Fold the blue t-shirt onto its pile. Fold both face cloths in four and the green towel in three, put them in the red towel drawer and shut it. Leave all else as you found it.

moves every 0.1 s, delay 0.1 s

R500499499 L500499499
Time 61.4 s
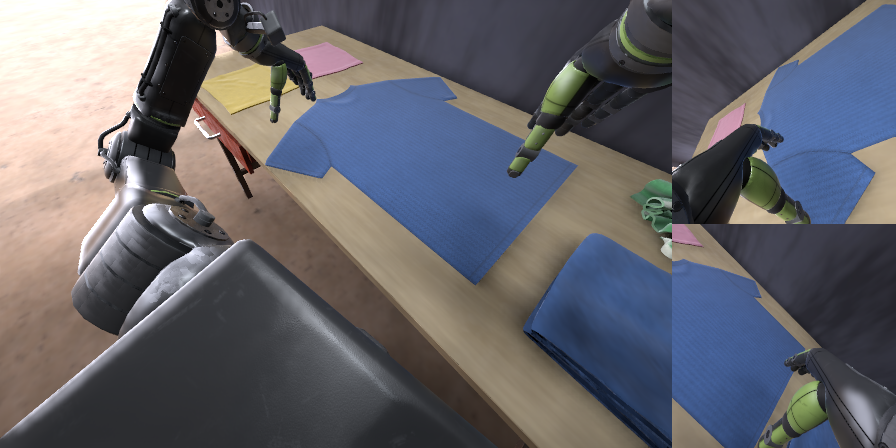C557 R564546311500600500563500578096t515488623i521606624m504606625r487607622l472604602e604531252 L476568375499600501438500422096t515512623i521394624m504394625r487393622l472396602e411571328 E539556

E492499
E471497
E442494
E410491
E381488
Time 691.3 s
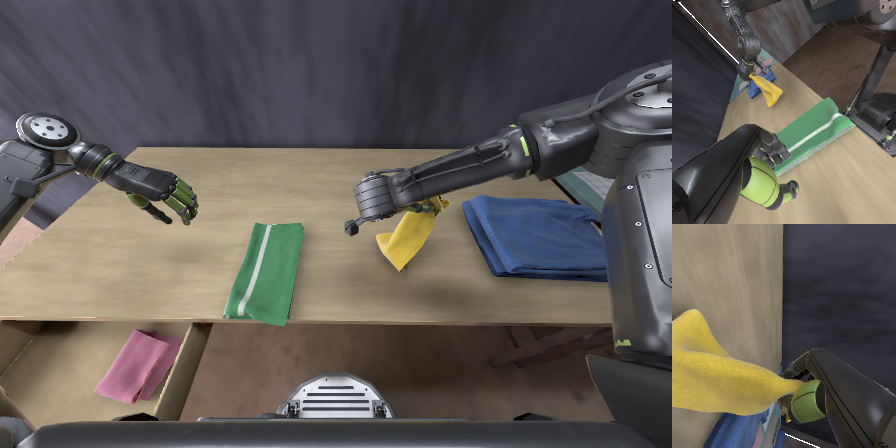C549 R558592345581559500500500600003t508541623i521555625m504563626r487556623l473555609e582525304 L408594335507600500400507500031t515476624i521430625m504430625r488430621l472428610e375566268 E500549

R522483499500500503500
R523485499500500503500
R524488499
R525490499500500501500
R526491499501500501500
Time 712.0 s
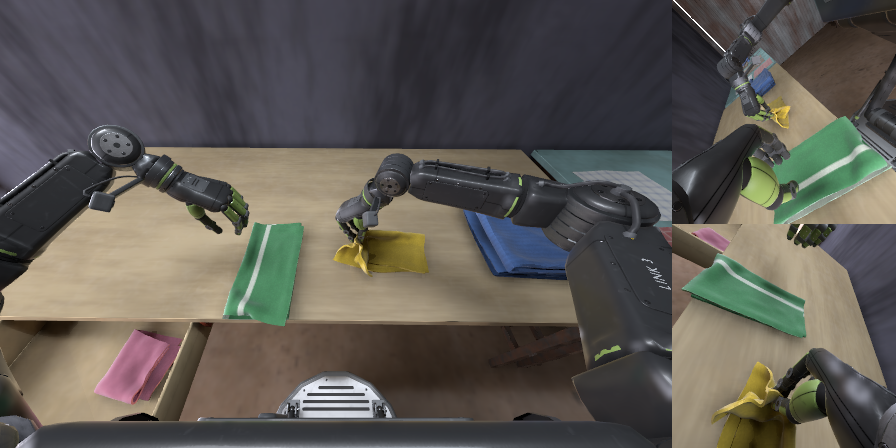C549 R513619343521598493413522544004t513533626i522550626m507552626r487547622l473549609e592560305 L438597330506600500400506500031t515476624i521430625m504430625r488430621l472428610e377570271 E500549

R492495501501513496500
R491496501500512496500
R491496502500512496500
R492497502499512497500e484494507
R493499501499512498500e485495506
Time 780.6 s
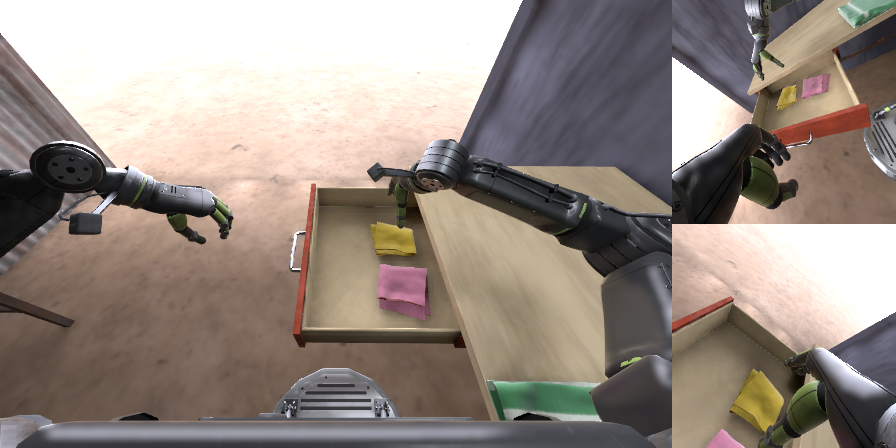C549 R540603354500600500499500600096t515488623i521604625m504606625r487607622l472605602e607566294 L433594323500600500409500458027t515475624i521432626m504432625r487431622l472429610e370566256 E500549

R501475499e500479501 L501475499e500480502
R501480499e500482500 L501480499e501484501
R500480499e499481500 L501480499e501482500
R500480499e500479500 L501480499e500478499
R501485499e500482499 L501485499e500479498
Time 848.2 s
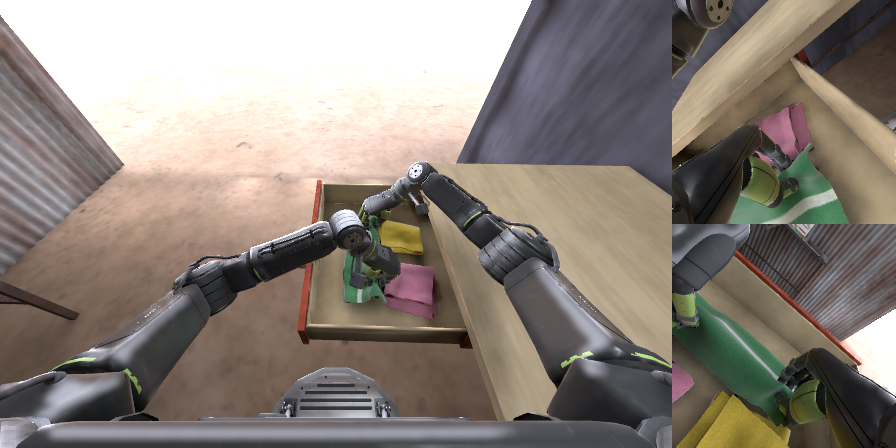C549 R532641369495600500400495500008t516541622i521564625m504563625r488561622l472562609e580585303 L528639320491600500400491499009t516474625i521450626m507450627r487452622l472451609e440601297 E500549

R508498499m501491496l500499500 L509498499
R506498499i499483494r500498500 L506498499500500501500
R504498499 L504499499
hold
hold
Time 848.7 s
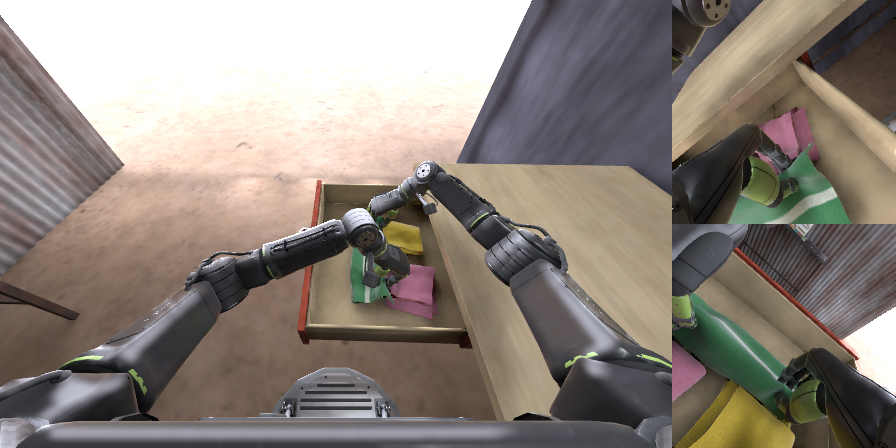C549 R536640369495600500400495500007t516542622i521564625m504563625r487560622l472561609e582585302 L532639320489599499401489500009t516474625i521450626m507450627r487452622l472451609e444601298 E500549

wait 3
R499498499500501500500
hold
R499499499
hold
hold
R497501499500500498500 L496501499500500499500
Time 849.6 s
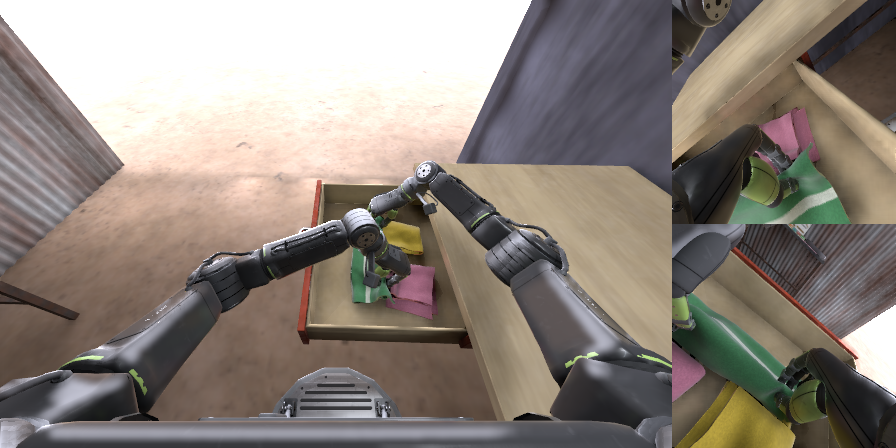C549 R536640369495600500400495501007t516542622i521564625m504563625r487559622l472561609e582585302 L532639320490599499401490500009t516474625i521450626m507450627r487452622l472451609e444601298 E500549

R494504499500499497500 L494504499501501497500
R493505499500499497500 L493505500501501495500
R494504499500500497500 L494505500501500495500
R496502499 L496503499
Rm500491497
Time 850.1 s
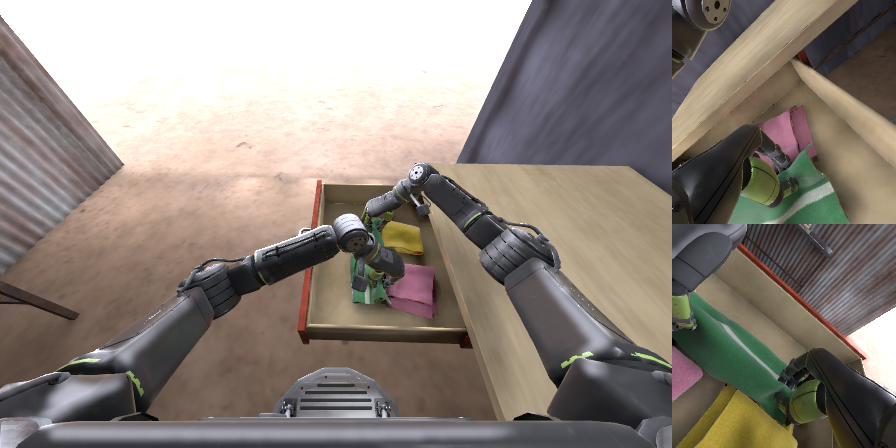C549 R533643369500600500400500500007t516541622i521564625m504563625r488559622l472561609e579585303 L530642320496600501400496500009t516474625i521450626m507449627r487452622l472451609e439604295 E500549

hold
hold
R499499499t502522489i499486495m500493497r500501500l500502500 Lt503464486i498518492m498511494r500499500l500498500
Rt500505497i499496499m500501499r500508500l500508501 L498499499t501479493i499503497m497500497r500492500l498491501
R498499499t499484501i500508500m500510500r500515500l500514500 Lt499497498i500485500m498483500r499482500l499480501
Rt499477502i500511500m500512500r500511500l501512500 L498499500499500500500t499504499i500483499m498483499r500481501l500479500
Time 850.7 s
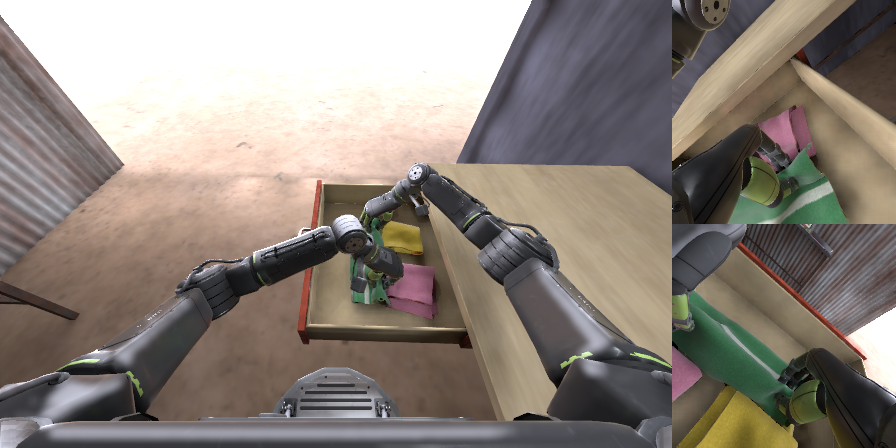C549 R533643369500600500400500500014t516537622i521566625m504567625r487567622l472569610e579586303 L529642320496600501400496500015t516472624i521443626m505442627r487443622l470441610e439604295 E500549

Rt499476502i500512501m500511501r500510500l501510499 L498499500t499507500i500483499m499487498r501489499l502486499
R499498499t499487501i500506500m500505500 L498499500t499507500i500488498m499490498r501492499l502493499
R498498499501499499500t500496500i500501500m500501500 L497499499t500503500i500496499m500496499
Rt500501500 Lt500500501i500501500m500499500r500497500
R498499499500500500500 L498499499500500499500t500497500i500498501m500499500r500501500l500502500
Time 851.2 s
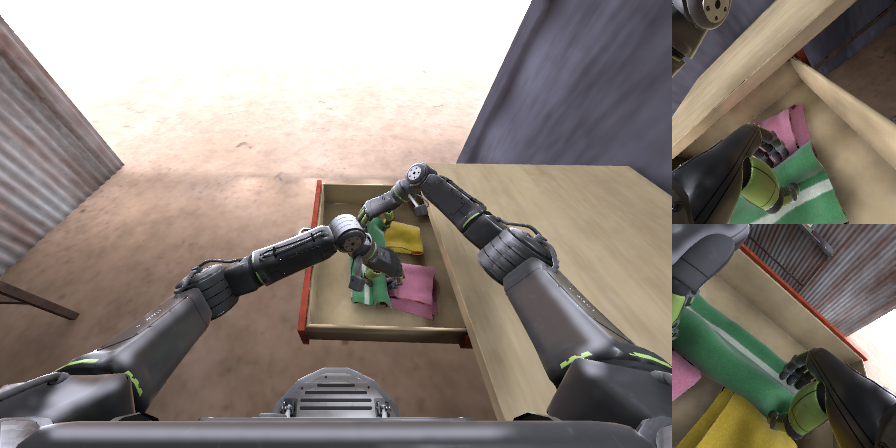C549 R533643369501600500400501499045t515516624i521576625m504577625r487577622l473579609e579585303 L529642320496600500400496500037t515479624i521427625m504427625r487428621l473426609e438604295 E500549

L498499500t501491499i500500501m500501500r500502500
Lt500499500i500502501r500499500l500499500
L499499499t500496500i500503500r500502500l500502500
L499499499t500493499i500505499m500502500r500503500l500503500
Lm500502500r500504500l500504500
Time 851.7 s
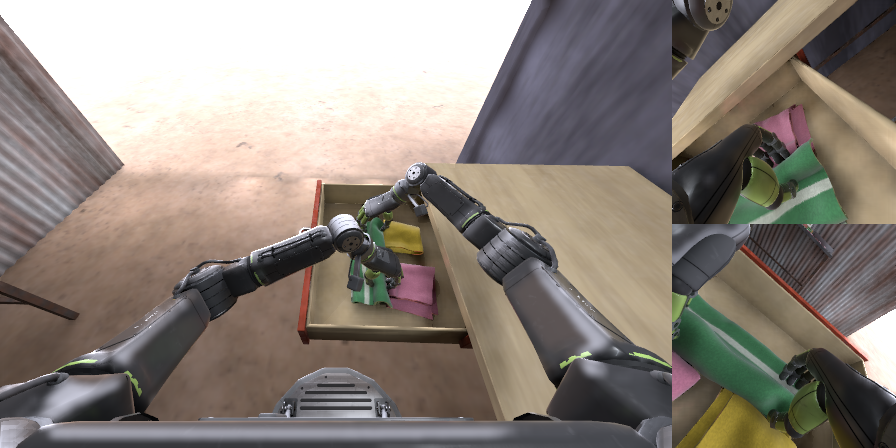C549 R533643369500600500400500500044t515517624i521576625m504576625r487577622l473579609e578585303 L528642320497600500400497500028t515472624i521429625m504429625r487431621l473429609e438604295 E500549

Lt500496499m500502500r500503500l500503500
R499498499 Lt500501500r500502500
R499495499 L499496499i500500501r500502500l500502500
R499492499 L499493499t500503501
R499489499 L498490499i500499500
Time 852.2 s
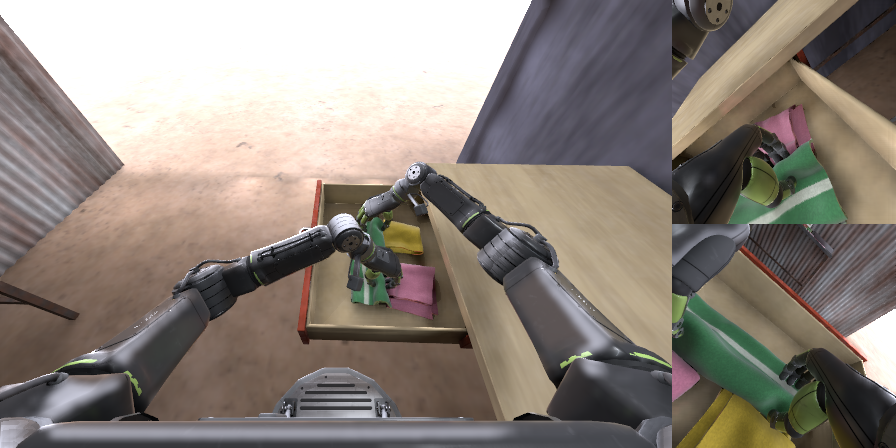C549 R532641369500600500400500500044t515517624i521576625m504576625r487577622l473579609e579585303 L528641320497600500400497500025t515471624i521430626m504430625r487434621l473433609e438603295 E500549

R499487499 L498488499r500501500l500501500
R498484499 L498486499
R496482499 L497484499500500501500
R495482499500501502500 L495483500500500502500t500506500i500499500m500498500r500493500l500493500
R493483500500501503500 L493484499500500503500
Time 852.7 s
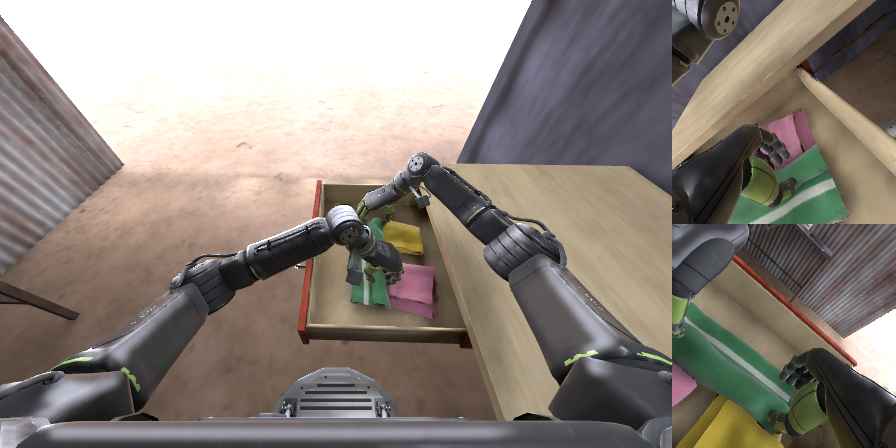C549 R531633369498600500400498501044t515517624i521576625m504576625r487577622l473579609e581583303 L526633320495600500400495500030t515475624i521429625m504430625r487431622l473430610e437600297 E500549

R494489500500500502500 L493489499
R496495499 L496495499500500501500
hold
hold
R498499499t500505500i500496500m500495500r500494499l500495500 L498499499t500495500i500504500m500504500r500505500l500504500
R497500499500500501500 L497500499500500501500
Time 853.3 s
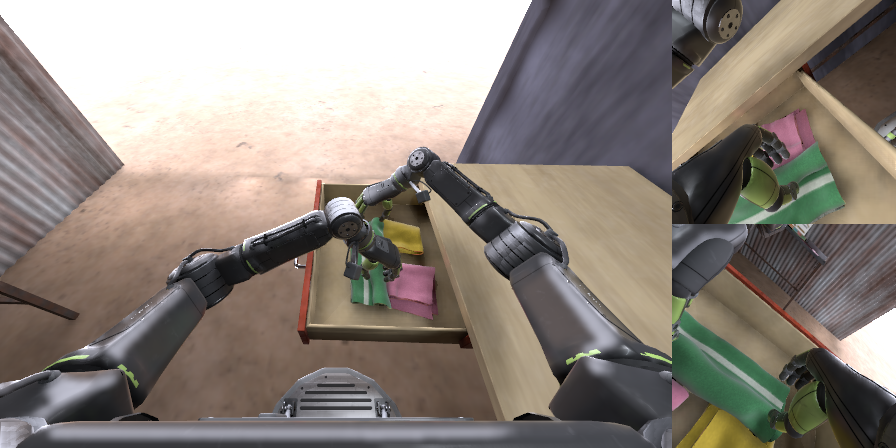C549 R529631370497600500400497500044t515517624i521576625m504576625r487577622l473579609e580582304 L525631320493600500400493500034t515478624i521429625m504429625r487428621l473426609e436599298 E500549

R495500498500500502500t500505500i500496500m500495500r500495500l500495500 L496501500i500504500r500505500l500504500
R494501498500500502500t500504500i500496500m500495500r500495500l500495500 L495501500500500502500t500496500i500504500m500504500r500505500l500505500
R492502498500500502500t500504500i500496500m500495500r500495500l500495500 L493502500500501503500i500504500r500505500l500505500
R491502498500501503500t500504500i500496500m500495500r500495500l500495500 L492502500501501503500t500497500i500504500m500504500r500505500l500505500
R491502498500501503500t500504500i500496500m500495500r500495500l500495500 L492502501501500503500t500496500i500504500m500504500r500505500l500506500
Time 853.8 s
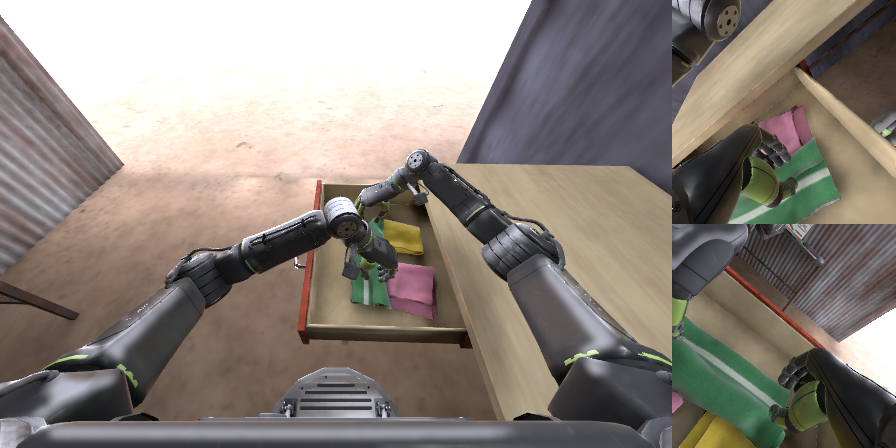C549 R526632369494600500400494500028t515525624i521569625m504567625r487567621l473570609e579584303 L522632320489599500401489501020t515471624i521436625m504435625r487437622l472434609e435598299 E500549

R491502498501500503500t500504500i500496500m500495500r500495500l500495500 L492502501500500503500i500504500m500504500r500505500l500506500
R491502498501500504500t500505500i500496500m500495500r500495500l500495500 L492503500500501503500t500496500i500504500m500504500r500505500l500505500
R492502498500501504500t500505500i500496500m500495500r500495500l500495500 L493502500500501503500t500496500i500504500m500504500
R492502498500501503500t500505500i500496500m500495500r500495500l500495500 L493502500500500503500t500496500i500504500m500504500
R492503498500500503500t500505500i500496500m500495500r500495500l500495500 L492503500500500503500t500496500i500503500m500504500
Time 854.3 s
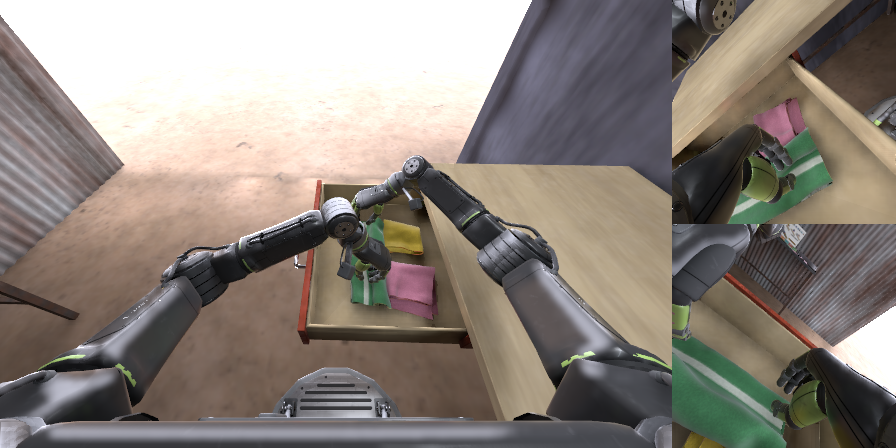C549 R521634369487599500401487502013t515532625i521562625m504559625r487559622l472561609e578587303 L518634321483599500401483501007t515465624i521443625m504442625r487444622l472442609e434597299 E500549

R493504498t500505500i500496500r500497500l500497500 L493504500t500497499m500501500
R495505498500500502500t500505500i500496500 L495505500500500502500t501489496i500506498m500502499
R496506498t500501500i500499500 L497507500500500502500t500497499i500502499m500501500
R498508498500500501500t500505498i500498499m500498499 L499508499501500502500t500493498i500504499m500502500
R498508499500500501500t500501500i500498500m500499500 L499508499m500501500
